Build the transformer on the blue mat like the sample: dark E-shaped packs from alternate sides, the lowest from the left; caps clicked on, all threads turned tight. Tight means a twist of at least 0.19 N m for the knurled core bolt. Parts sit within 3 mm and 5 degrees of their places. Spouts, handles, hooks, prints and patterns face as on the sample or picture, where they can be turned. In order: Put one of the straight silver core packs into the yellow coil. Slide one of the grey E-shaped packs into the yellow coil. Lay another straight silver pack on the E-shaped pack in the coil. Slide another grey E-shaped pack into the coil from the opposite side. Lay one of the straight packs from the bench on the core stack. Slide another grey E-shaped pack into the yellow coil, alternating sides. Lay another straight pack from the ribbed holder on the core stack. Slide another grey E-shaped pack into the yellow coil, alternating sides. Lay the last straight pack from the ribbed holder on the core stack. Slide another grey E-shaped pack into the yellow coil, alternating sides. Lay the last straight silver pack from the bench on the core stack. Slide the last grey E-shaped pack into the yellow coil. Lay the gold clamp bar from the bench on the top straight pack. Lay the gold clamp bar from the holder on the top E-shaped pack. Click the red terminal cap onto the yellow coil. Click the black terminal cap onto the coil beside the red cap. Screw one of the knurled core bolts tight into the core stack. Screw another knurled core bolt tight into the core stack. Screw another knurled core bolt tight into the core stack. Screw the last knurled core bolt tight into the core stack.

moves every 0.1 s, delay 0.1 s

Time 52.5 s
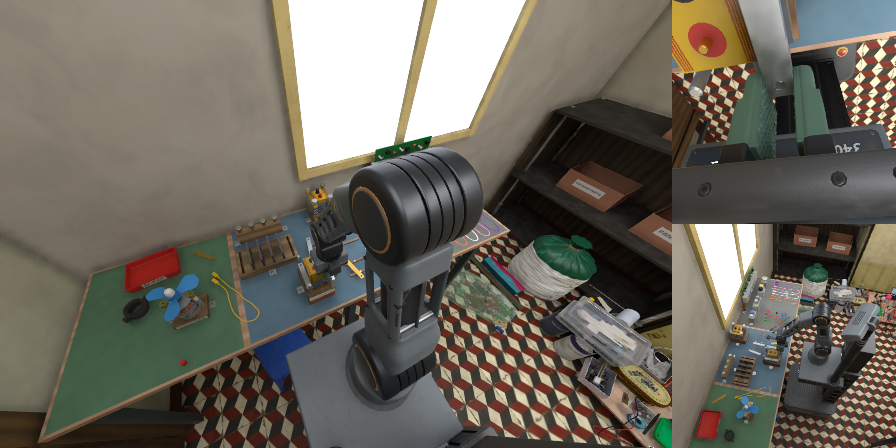C548 R495652338500600500591500542016e519535291

R500511500
R500513500
R500515500
R500516500
R500516500
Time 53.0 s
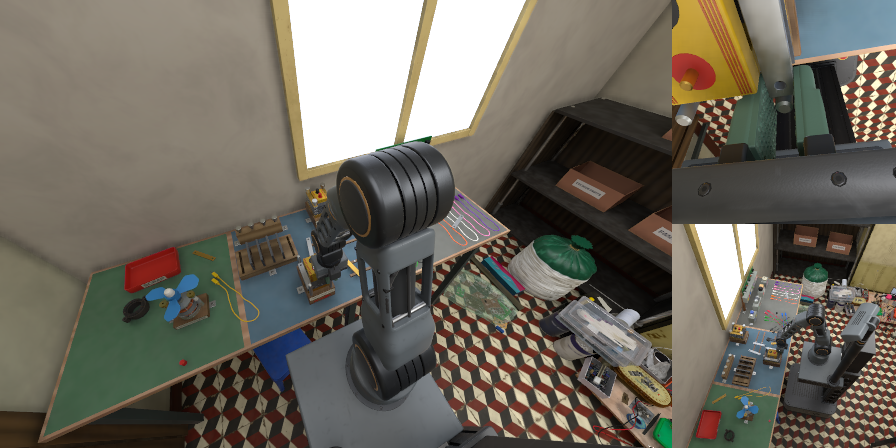C548 R495659338500600500591500542016e515537297

R499513500
R499509500
hold
hold
R500500500
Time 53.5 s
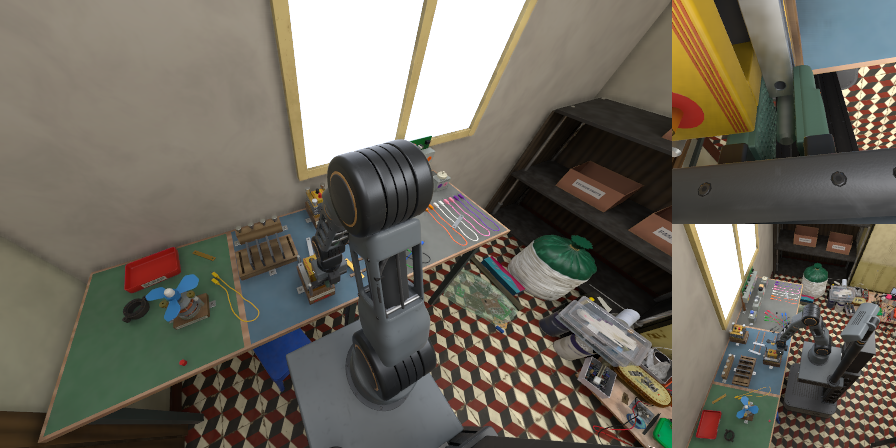C548 R494665338500600500591500542016e512539303

hold
hold
R500500500500500500510
R500500500500500500505
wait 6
R500491500500500500509
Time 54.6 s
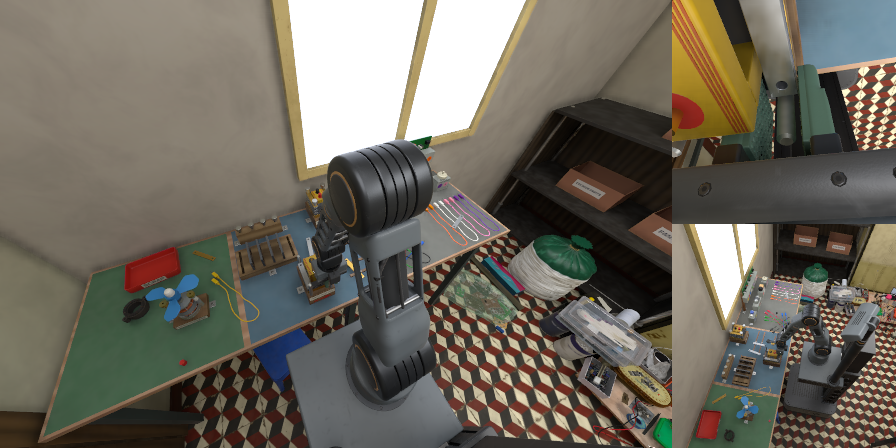C548 R494665338500600500591500542021e512540303

R500481500
R500473500
R498469500
R489466503
R478468507
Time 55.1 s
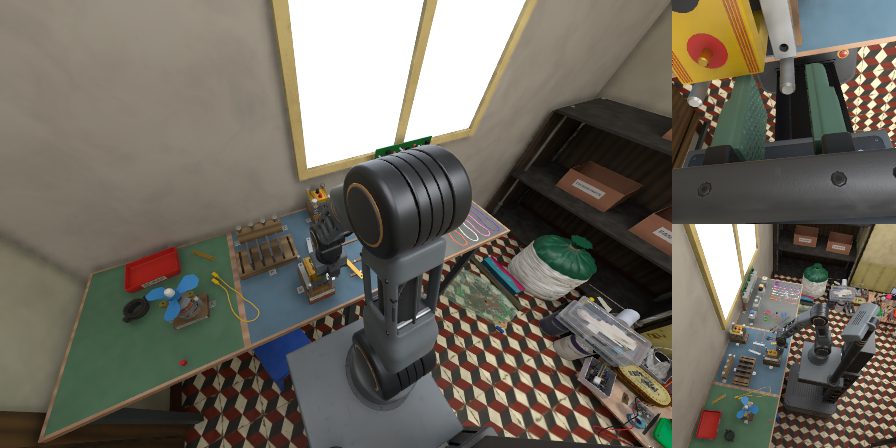C548 R494652338500600501591500542030e517536293

R464479512
R454491515
R449502515
R449508515
R450513515
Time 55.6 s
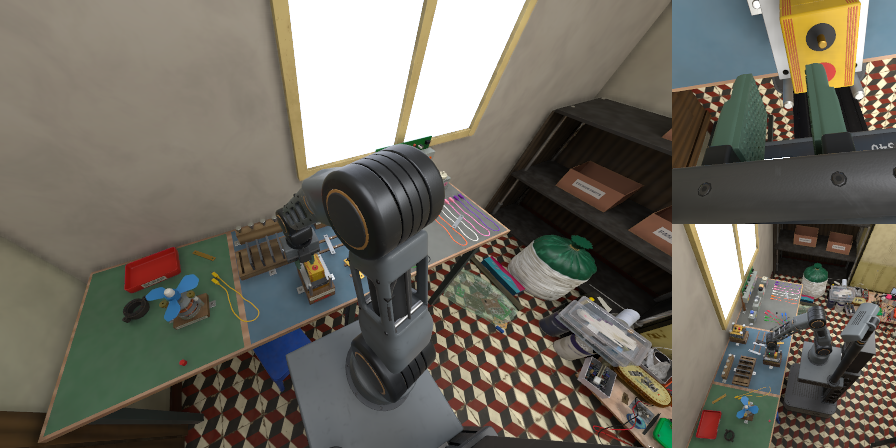C548 R472645344500600500591500542030e512537294

R451516515
R451517515
R451517515
R451518515
R451518515
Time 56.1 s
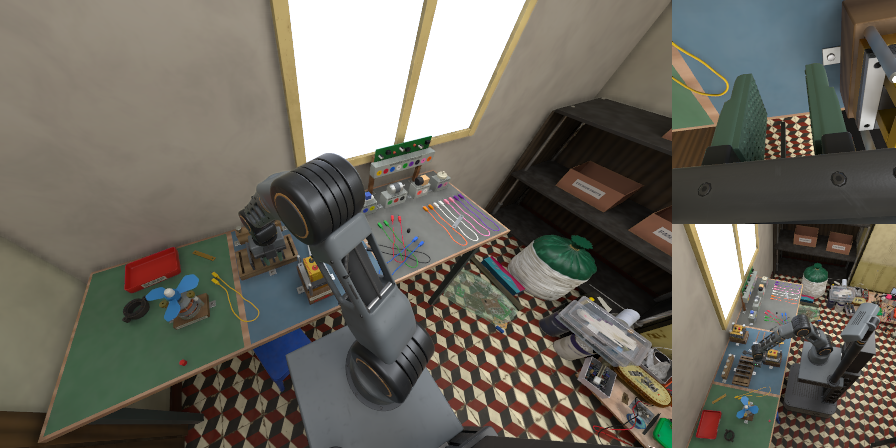C548 R446653351500600500591500542030e494547306

R453517514
R457515513
R468512510
R478508507
R489504504
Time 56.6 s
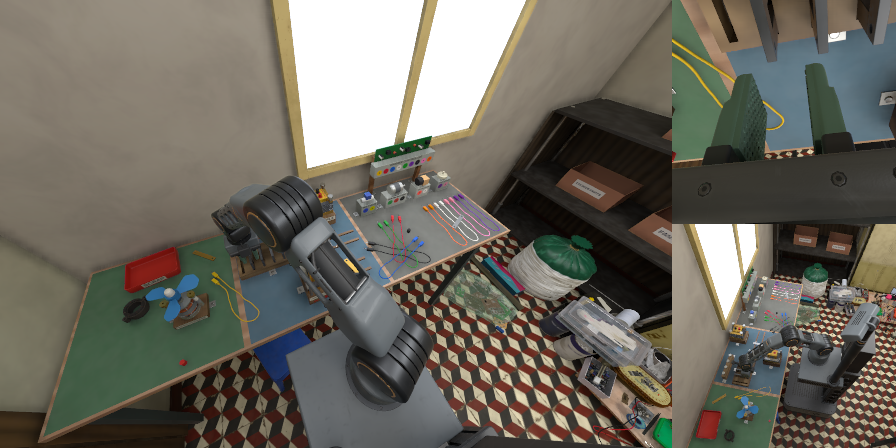C548 R424661357500600500591500542030e479562313

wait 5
R501500500
hold
hold
hold
R498503506500500500494
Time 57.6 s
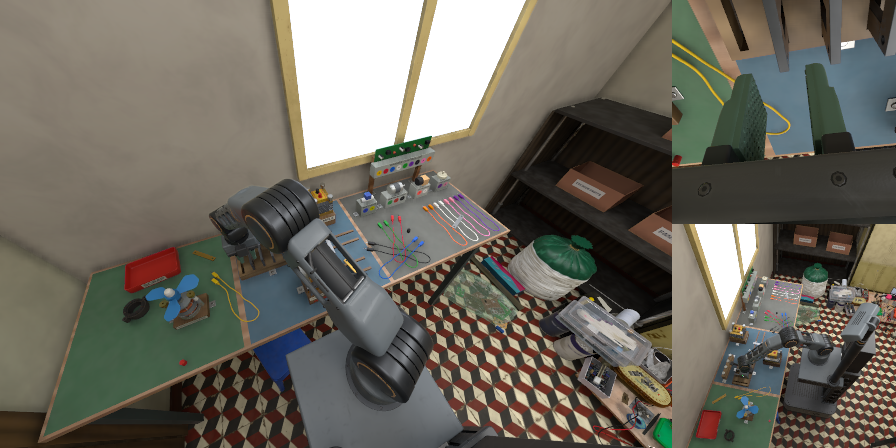C548 R422661358500600500591500542030e478564314

R495507512
R492511519
R490513521500500500494
R492515518500500500494
R494516513500500500496
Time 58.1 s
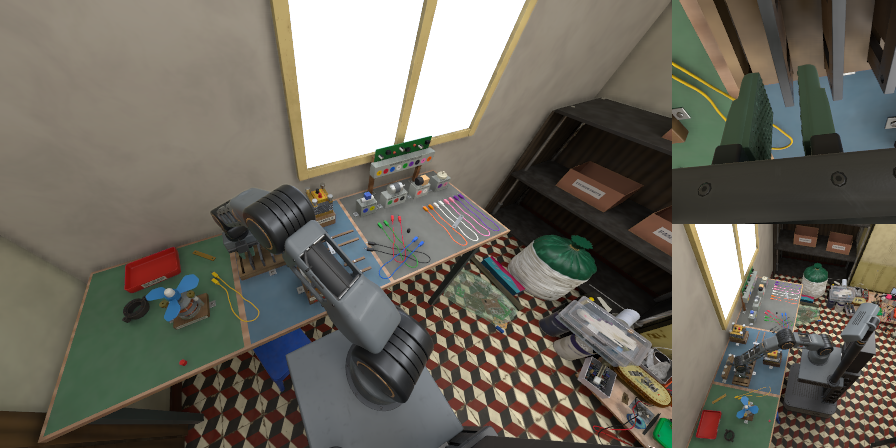C548 R419665365500600500591500542021e475571319

R497514507
R499511502
R500506500
hold
hold
